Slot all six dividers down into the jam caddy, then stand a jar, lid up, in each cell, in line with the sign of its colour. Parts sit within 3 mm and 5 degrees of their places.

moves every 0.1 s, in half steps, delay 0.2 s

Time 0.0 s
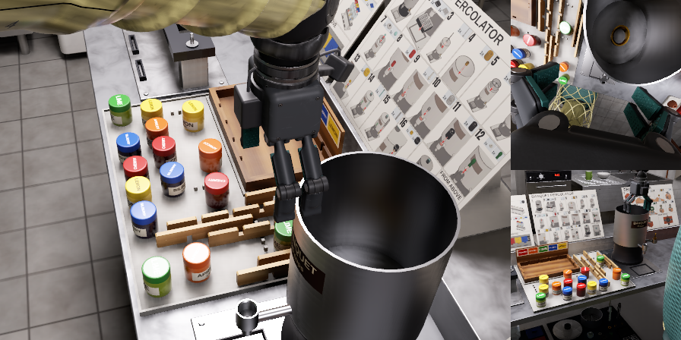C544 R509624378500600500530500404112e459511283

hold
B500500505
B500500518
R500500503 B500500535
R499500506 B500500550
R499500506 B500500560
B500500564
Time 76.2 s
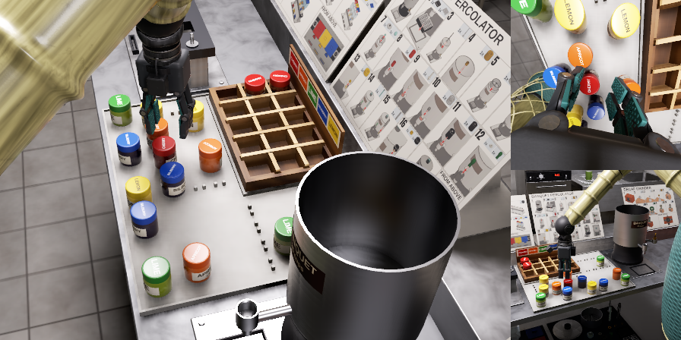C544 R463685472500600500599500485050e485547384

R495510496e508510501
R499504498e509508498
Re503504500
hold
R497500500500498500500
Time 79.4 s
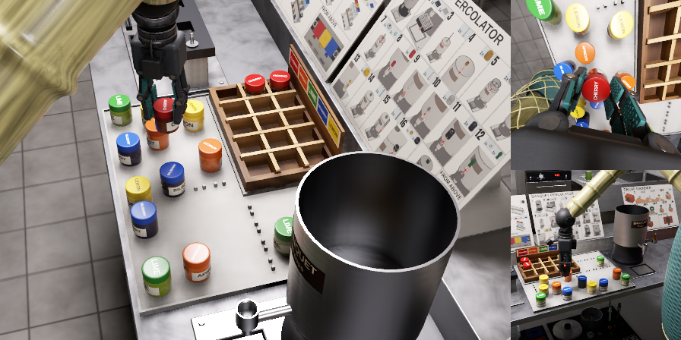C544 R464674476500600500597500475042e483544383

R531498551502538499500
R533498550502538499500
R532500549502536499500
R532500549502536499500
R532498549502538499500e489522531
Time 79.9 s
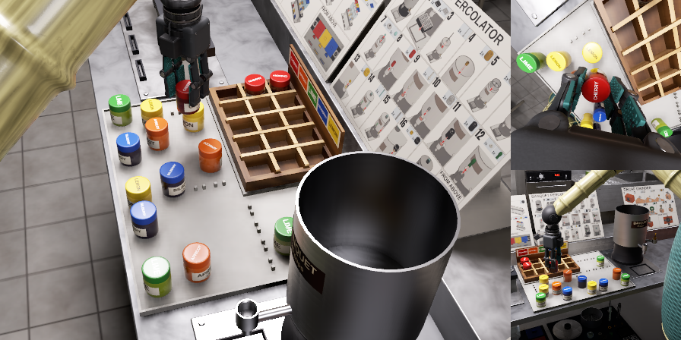C544 R473674490500600500582500443042e479548391

R532498549502538499500
R532500549500536500500
R530498550500536500500
R532500549502536499500
R529504546502534499500
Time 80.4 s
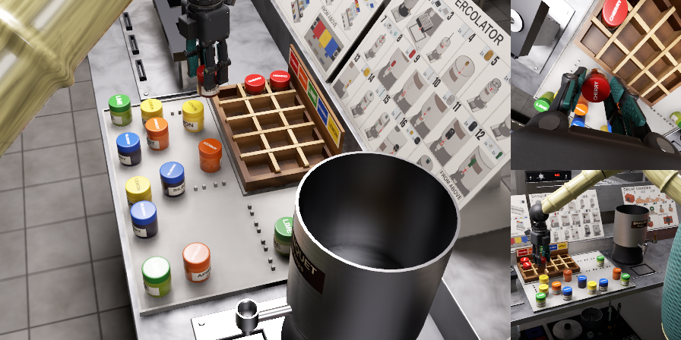C544 R483674505500600500554500416042e476555401

R526510538502530499500
R520518533502524499500
R515526524502518499500e500532520
R510530513500512500500
R505528506
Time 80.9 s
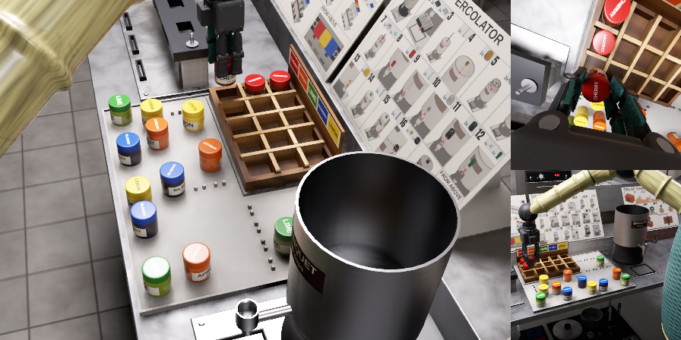C544 R489677515500600500532500405042e473564409

R502522503
R500514500502500499500
R500506500
R500502500
hold
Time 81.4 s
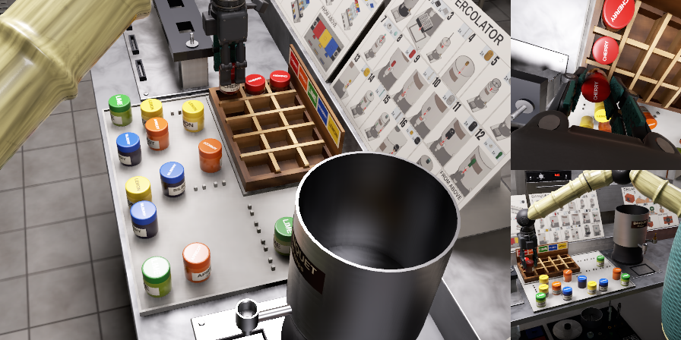C544 R490684516500600501528501404042e473568411

hold
hold
R497504500
R497510500
R497522500
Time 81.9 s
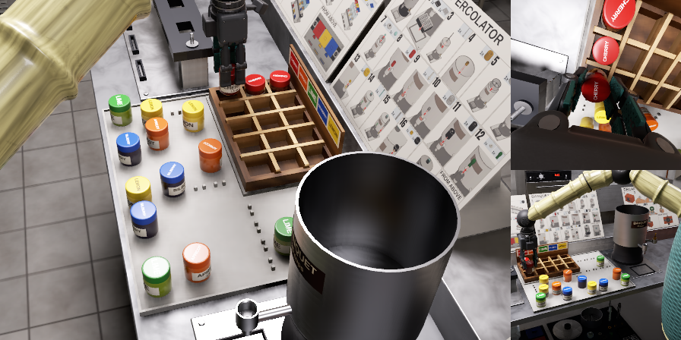C544 R490684516500600501528501404042e473568411

R499530498
R499532498
R500528500
R498518501
R498508501
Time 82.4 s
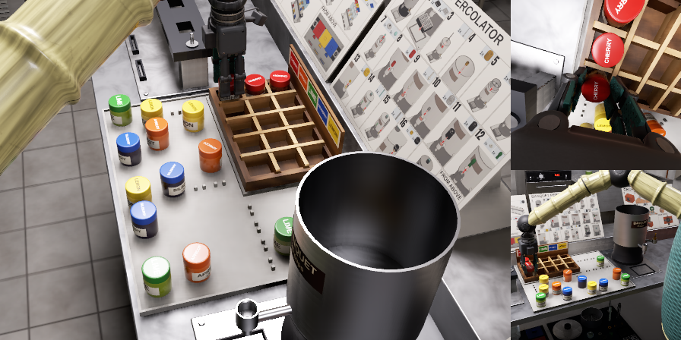C544 R490692516500600501528501404042e473572413

hold
hold
R502500499500500500512
R502498499
R499484498
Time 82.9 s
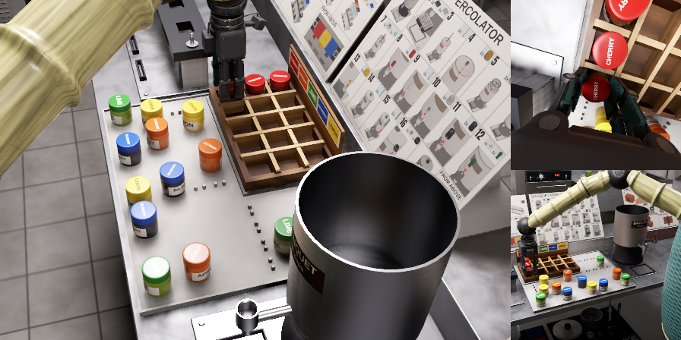C544 R490693516500600501528501404046e473573413

R497468500e503484490
R496450498
R492446493498498501500
R479462478498492501500
R459486463500484500500
